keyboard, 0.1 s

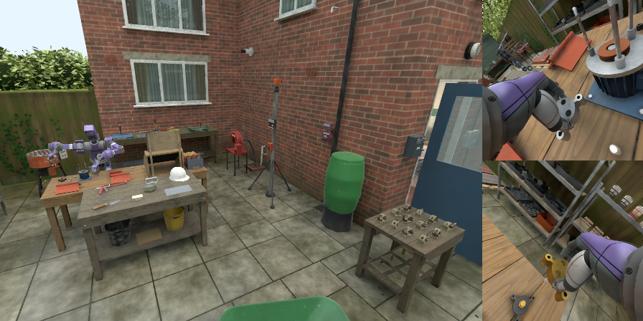R -2389 1060 2812, -4 100 -4, -72 -6 -70, 42, tips 15 17 125, 24 76 126, 6 72 126, -10 43 56. L -1956 1249 2928, 0 100 -6, 14 6 99, 43, tips 16 -16 125, 23 -75 125, 6 -73 125, -10 -43 55. Base. Camera 2097, 0 34 94, 100 -1 0

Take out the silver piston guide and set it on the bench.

R> x15 L> d6 f15 x15
